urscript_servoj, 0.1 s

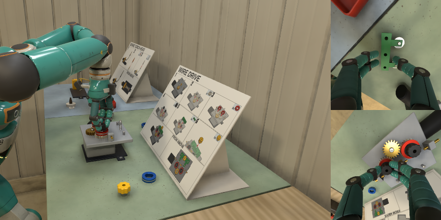R joints 122 40 -72 96 102 -94 -1, 461 12 111, -1 0 -100, 10 100 0, 15, tips 0 -17 145, 12 15 146, -12 16 146. L joints 116 108 -89 137 -79 80 39, 346 323 55, -1 1 -100, 97 -24 -1, 30, tips 0 24 145, 12 -23 146, -12 -23 147. Torso joints 391. Base. Camera 740 -748 444, -10 94 -33, 99 12 4
servoj([2.1274, 0.6969, -1.2638, 1.6670, 1.7726, -1.6466, -0.0215]) # right
rq_move(224) # right
set_thumb([0.000, -0.017, 0.145]) # right
set_index([0.012, 0.015, 0.146]) # right
set_middle([-0.012, 0.016, 0.146]) # right
servoj([2.0223, 1.8860, -1.5525, 2.3985, -1.3711, 1.3921, 0.6797]) # left
rq_move(195) # left
set_thumb([0.000, 0.024, 0.145]) # left
set_index([0.012, -0.023, 0.146]) # left
set_middle([-0.012, -0.023, 0.147]) # left
set_torso([0.391])
set_base([0.000, 0.000, 0.0000])

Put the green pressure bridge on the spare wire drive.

servoj([2.1609, 0.7028, -1.3050, 1.6630, 1.7970, -1.6201, 0.4463]) # right
rq_move(254) # right
set_thumb([0.000, -0.006, 0.141]) # right
set_index([0.012, 0.009, 0.143]) # right
set_middle([-0.012, 0.009, 0.144]) # right
servoj([2.0250, 1.8867, -1.5498, 2.3977, -1.3680, 1.3951, 0.6791]) # left
set_index([0.012, -0.024, 0.146]) # left
set_middle([-0.012, -0.023, 0.146]) # left
set_base([0.000, 0.000, 0.0001])
